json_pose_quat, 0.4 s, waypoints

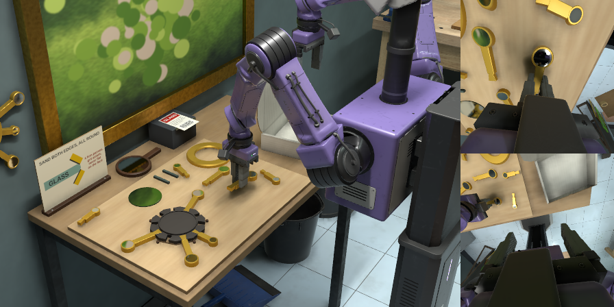R 350 -81 333, 0 0 -100, 0 -100 0, 94. L 404 156 61, 1 0 -100, -100 7 -1, 15. Base. Camera -487 1319 1035, 53 -67 -52, -78 -62 -1
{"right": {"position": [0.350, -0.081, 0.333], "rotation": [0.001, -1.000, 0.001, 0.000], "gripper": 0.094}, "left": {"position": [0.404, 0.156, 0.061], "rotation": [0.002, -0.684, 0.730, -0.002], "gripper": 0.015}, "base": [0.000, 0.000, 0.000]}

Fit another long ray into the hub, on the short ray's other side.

{"right": {"position": [0.350, -0.080, 0.333], "rotation": [0.000, -1.000, 0.001, 0.000]}, "left": {"position": [0.373, 0.279, 0.060], "rotation": [0.001, -0.420, 0.908, -0.001], "gripper": 0.000}}
